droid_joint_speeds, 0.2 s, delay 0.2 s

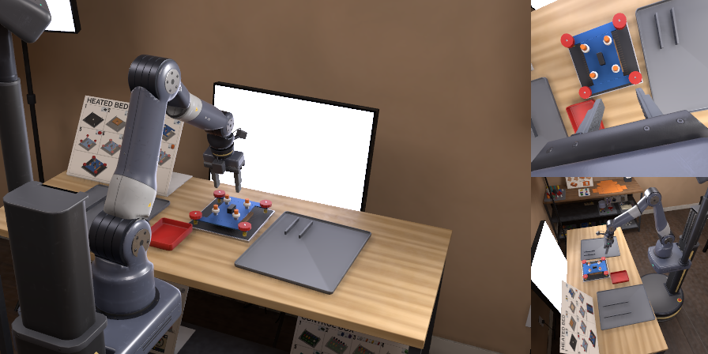R joints 5 29 90 2 45 -5, 550 -39 181, 27 0 -96, -1 -100 0, 60. Torso joints 499. Base. Camera -966 -744 976, 85 33 -42, 37 -93 3

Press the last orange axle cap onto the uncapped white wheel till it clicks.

[0.01, -0.15, 0.02, -0.01, 0.52, 0.12, 0.46, 0.000, 0.000, 0.000, 0.00]
